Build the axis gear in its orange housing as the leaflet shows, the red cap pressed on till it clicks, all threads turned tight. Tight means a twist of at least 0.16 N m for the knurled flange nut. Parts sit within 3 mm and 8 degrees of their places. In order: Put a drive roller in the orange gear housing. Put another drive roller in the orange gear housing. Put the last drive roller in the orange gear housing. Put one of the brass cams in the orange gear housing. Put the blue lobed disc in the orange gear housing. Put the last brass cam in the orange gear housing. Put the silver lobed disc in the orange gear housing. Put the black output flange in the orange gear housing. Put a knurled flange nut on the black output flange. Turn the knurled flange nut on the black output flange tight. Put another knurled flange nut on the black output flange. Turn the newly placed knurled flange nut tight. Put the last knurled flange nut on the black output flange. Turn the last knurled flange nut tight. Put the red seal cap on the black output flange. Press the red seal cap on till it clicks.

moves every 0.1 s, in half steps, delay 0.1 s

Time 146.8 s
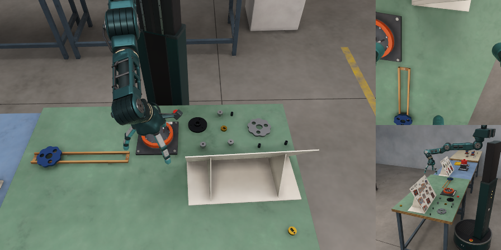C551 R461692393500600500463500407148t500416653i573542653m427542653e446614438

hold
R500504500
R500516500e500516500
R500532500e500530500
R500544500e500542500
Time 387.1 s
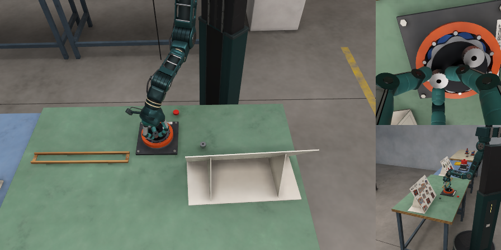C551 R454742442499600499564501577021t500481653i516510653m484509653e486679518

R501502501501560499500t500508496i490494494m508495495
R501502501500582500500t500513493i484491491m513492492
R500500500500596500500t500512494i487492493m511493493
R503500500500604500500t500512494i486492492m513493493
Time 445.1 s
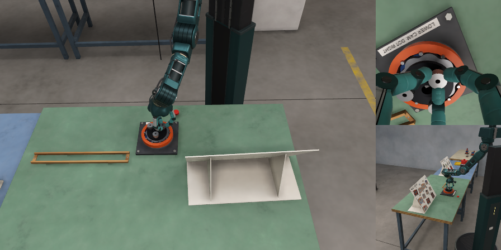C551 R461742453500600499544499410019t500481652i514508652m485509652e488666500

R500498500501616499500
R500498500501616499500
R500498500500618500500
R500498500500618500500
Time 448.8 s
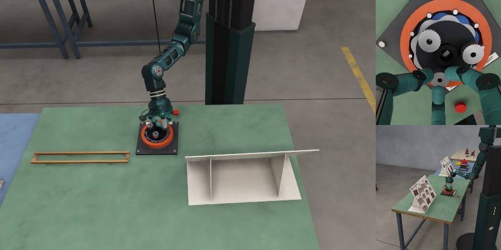C551 R461742453500600500471500596017t500484651i516509652m487508651e489678527

Rt500506497i490495495m508495496
Rt500499500i500500501m499500500
Rt500499500i501500500
Rt500499500i501501500m499501500
Rt500499499i502501499m499501499
Rt500498499i503502499m499501499
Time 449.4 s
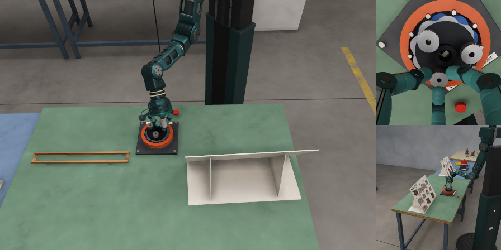C551 R461741453500600500472500596022t500481651i518510653m484509652e489678527

Rt500498499i502501500m499501499
hold
Rt500501500
Rt500500501i501501500m499501501
Rt500499501m498501501
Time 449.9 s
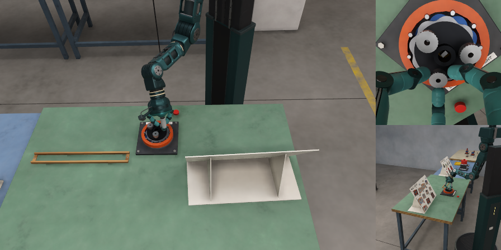C551 R461741453500600500473500596026t500479650i520512653m482510651e489678527

Rt500498501
Rt500498501m498501501
Rt500498501
hold
Rm499501500
R500502500t500499500
R500504500
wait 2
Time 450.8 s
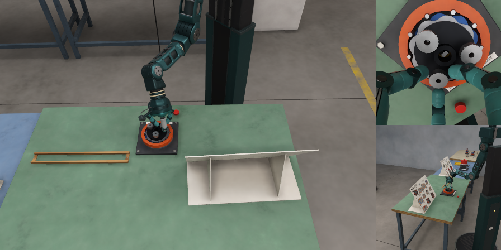C551 R461742453500600500473500596031t500476652i521512653m479512652e489678527

hold
R499480501
R499462499500498500500
R496468487500480500500
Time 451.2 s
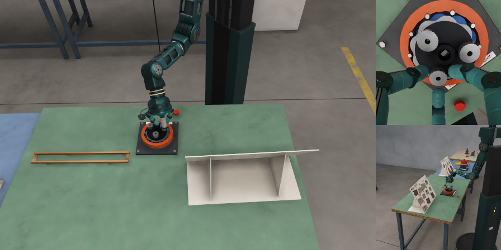C551 R461739453500600500472500596032t500476652i521512653m479512652e489678527

R493482476500462500500
R490494470500454500500
R487500470500452500500
R486500472500450500500
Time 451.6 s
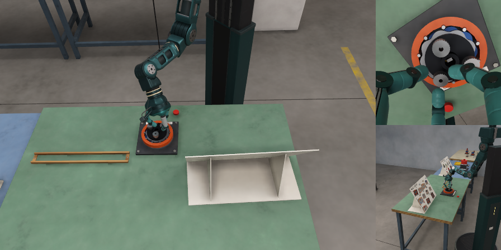C551 R459736448500600500447500585032t500476652i521512653m479512652e485676521

R484500476500450500500
R483500480500454500500
R483500483500458500500
R487500487499466499500
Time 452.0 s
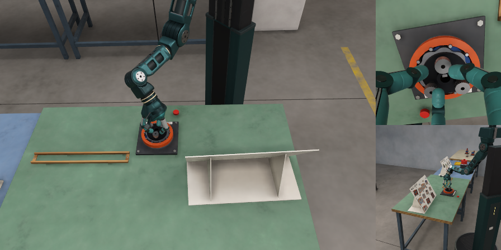C551 R456736443500600500421500561032t500476652i521512653m479512652e478669510

R491500492500478500500
R496500496500490500500
hold
hold
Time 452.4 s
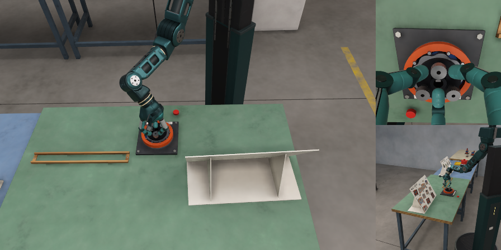C551 R454736442500600500413500549032t500476652i521512653m479512652e474665505

R500510500
R497522500
R497526500
R500524500
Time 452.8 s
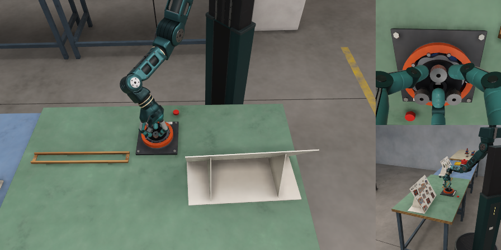C551 R454739442500600500413500549032t500476652i521512653m479512652e473664504

R501514501
hold
hold
Rt500504500i495497500m504498500
hold
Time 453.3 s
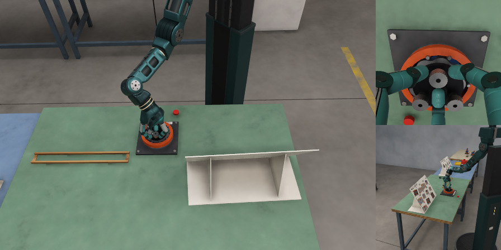C551 R454742442500600500413500549032t500476652i521512653m479512652e473663503

Rt500504500m504498500
Rt500504500i495497500m504498500
Rt500504500i499500499m504498500
Rt500499500m504498500
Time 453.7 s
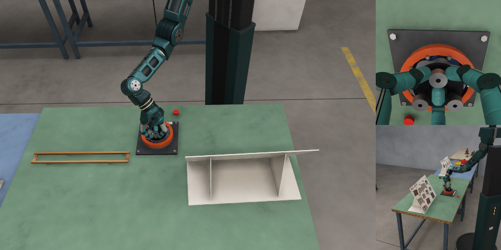C551 R454742442500600500413500549023t500480652i517510653m483510652e473663503

Rt500505498i492495496m506497497
Rt500514493i480488489m517490489
Rt500520490i474485485m523487485
Ri476486485
R500498500501506499500
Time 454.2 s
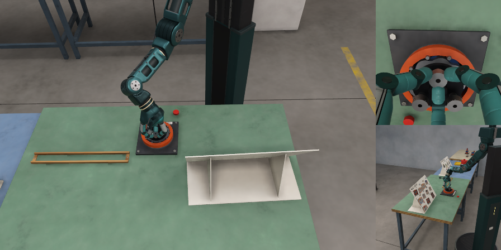C551 R454742442500600500413500549018t500482652i515509652m485508652e473663503

R500498500500520500500t500517491
R500500500500540500500
R501500501500558500500t500520490i474485483m525486483
R503498500500560500500t500522487i472484480m528484479
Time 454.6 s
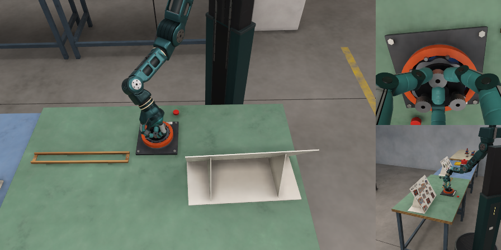C551 R454742442500600500421500562018t500482652i515508652m485509652e474665506

R501498499499548501500t500526485i470483478m529483477
R501500496499532501500i471483478m529483478
Rm528483478
Ri470482478
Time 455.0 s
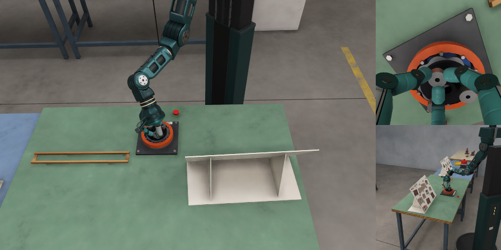C551 R454742442500600500447500585017t500482652i514508652m486508651e479670512

R497498497500502500500
hold
hold
Rt500513494i483490491m515491491
Rt500501500i499500500m501500500
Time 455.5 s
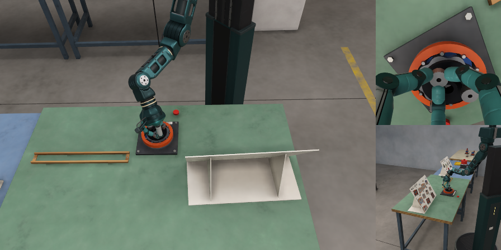C551 R454742442500600500448500586017t500483652i516509652m486508651e479670512

Rt500499500i501500500m499500500
R497500497t500499500i501501500m499501500
Rt500498499i501501499m499500499
Rt500498499i502501499m499501499
Rt500496499i503502500m498501499
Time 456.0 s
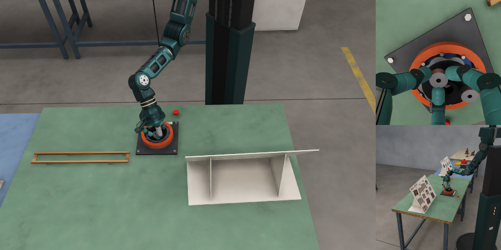C551 R454742442500600500449500586022t500481652i517510653m483510652e479670512

Rt500497500
Rt500499500
hold
R501500501
Rt500500501m499501501
Rt500499501
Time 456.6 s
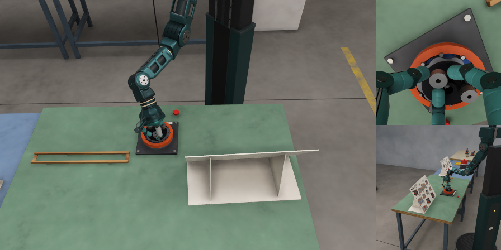C551 R454742442500600500449500586028t500478651i520512653m482511651e479670512

Rm498501501
Rt500499500
R501486504t500494500i505503500m495503500
R504464510500498500500t500492500i507504500m493504500
R519462541500486500500
R543484590500468500500t500497500i503502500
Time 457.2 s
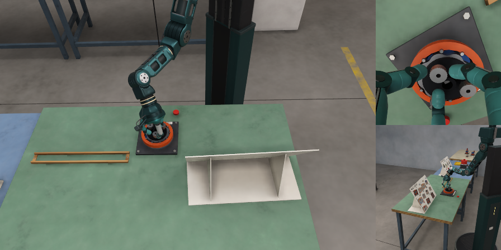C551 R454738443500600500448500585037t500472652i523513653m477513652e480671513

R559506628500458500500
R564518643501454499500
R559526634501456499500
R549534616501460499500
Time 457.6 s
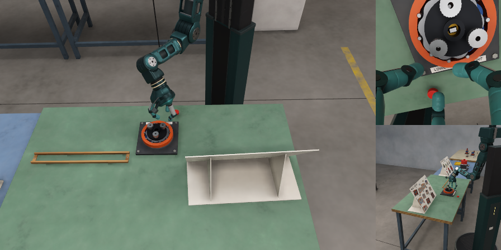C551 R465737467500600499427500568045t500469652i526515653m473515652e491680533

R534540582503472500500
R517542540503486500500
R506532514
R500516503
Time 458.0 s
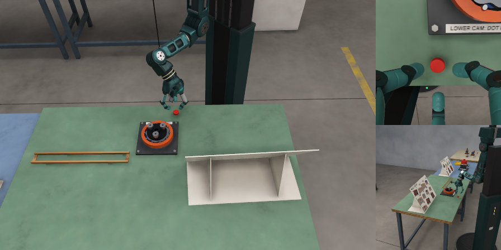C551 R473745485500600499414500551045t500469652i526515653m473515652e499682545

hold
hold
hold
R503514500
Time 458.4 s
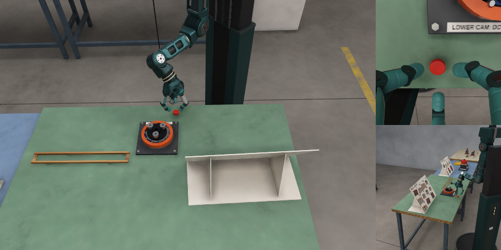C551 R473747485500600500414500551045t500469652i526515653m473515652e499682545

R503528500
R503534500500498500500
R500532500
R500528500
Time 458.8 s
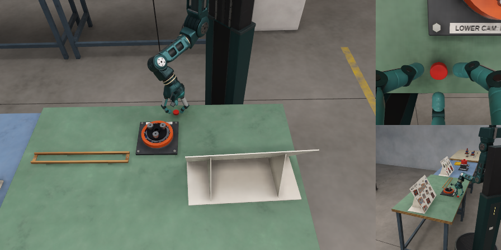C551 R473752485500600500414500550045t500469652i526515653m473515652e498682544

R500522500
R500512500
hold
hold
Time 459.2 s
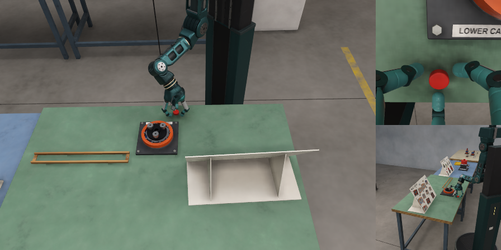C551 R473757485500600500413500550045t500469652i526515653m473515652e498682543

Rt500503500i497498500m502499500
Rt500505500i495497500m504498500
hold
Rt500505500i495497500m504498500
Rt500505500i495497500m504498500
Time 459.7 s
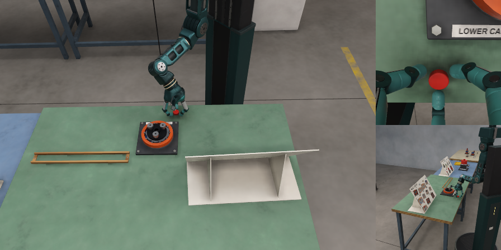C551 R473757485500600500413500550036t500474652i522513653m476514652e498682543

Rt500505500
Rt500505500i495497500m504498500
Rt500505500i495497500m504498500
Rt500505500i495497500m504498500
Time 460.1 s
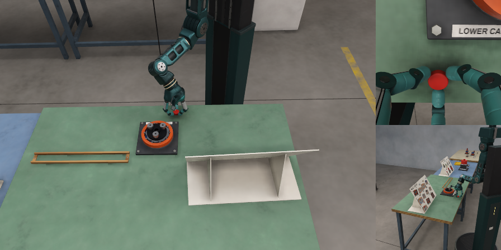C551 R473757485500600500413500550025t500480652i517510653m480512652e498682543

Rt500501500i498499499m501500500
Rt500504498i494497497m505497498
Rt500507496i490494494m509495495
Rt500509495i488493493m511494494
Rt500508496
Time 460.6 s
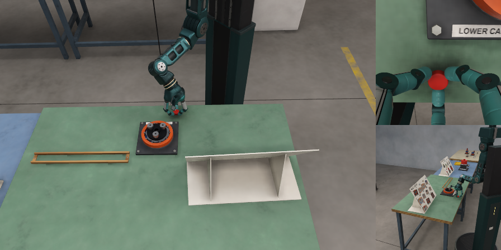C551 R473757485500600500413500550023t500481652i516509653m481511652e498682543

Ri489494494
Ri490494495
hold
R500496500
R500480500
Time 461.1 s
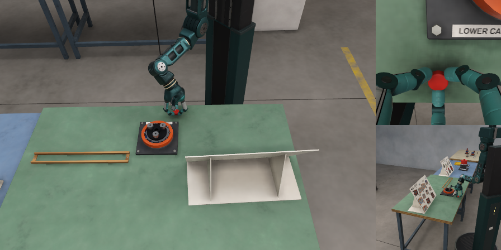C551 R473757485500600500413500550022t500482652i515509652m481511652e498682543

R500462500
R500448500
R499440496
R486442475
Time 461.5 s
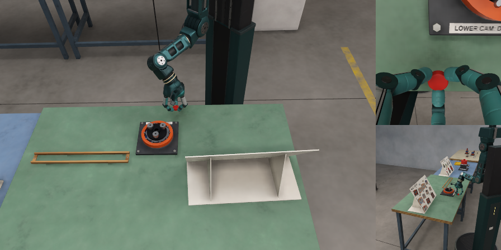C551 R473748485500600500414500550022t500482652i515509652m482511652e499682545

R471448446
R457462421
R449476404
R446480398
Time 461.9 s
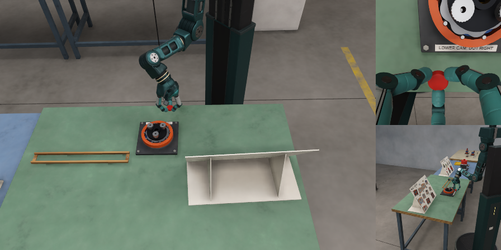C551 R466738472500600500413500550022t500482652i515509652m482511652e492681536

R447482403
R456496417
R467510436
R480522463
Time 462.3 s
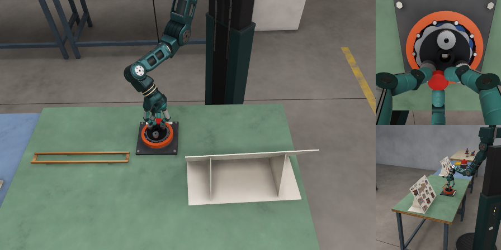C551 R456736452500600501413500550022t500482652i515509652m482511652e479673516

R491526486
R499518499
R500504500
hold
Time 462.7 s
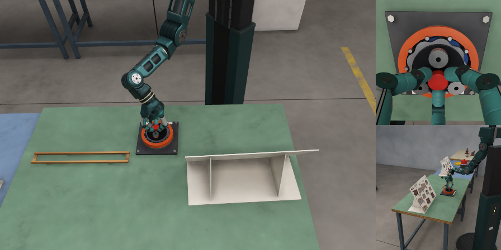C551 R454740449500600500413500550022t500482652i515509652m482511652e475669511

hold
R501506501500502500500
R500510500
R500510500
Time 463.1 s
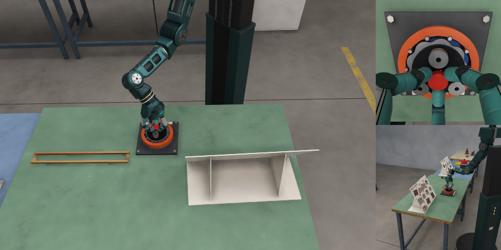C551 R454741449500600500414500551022t500482652i515509652m482511652e476669511

R500508500
hold
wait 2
Rt500504499i495497498m505497498
Rt500499500i499500500m501500500
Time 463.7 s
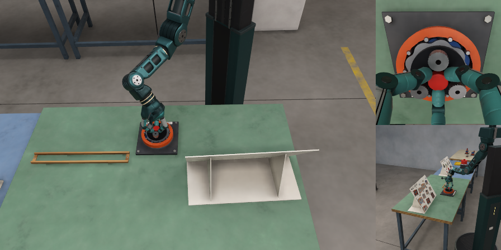C551 R454742449500600500414500551022t500482652i515509652m482511652e475669511

Ri501500500m499500500
Rt500498500i501501500m499501500
Rt500498500i502501500m498501500
Rt500497500m498501500
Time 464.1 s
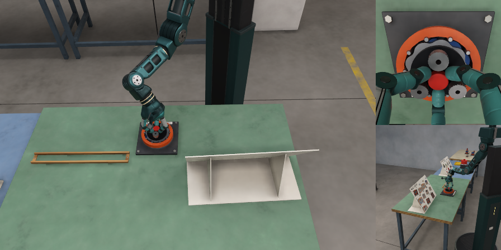C551 R454742449500600500414500551025t500480652i517510653m480511652e475669511

Ri502501499m498501500
Rm499500500
Rt500498500i503502500
hold
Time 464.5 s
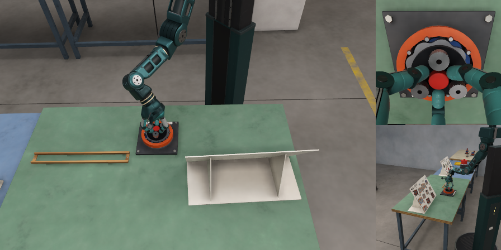C551 R454742449500600500414500551030t500477652i520511652m478512652e475669511

Rt500498500
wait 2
R500484500
R500470500
R500476500
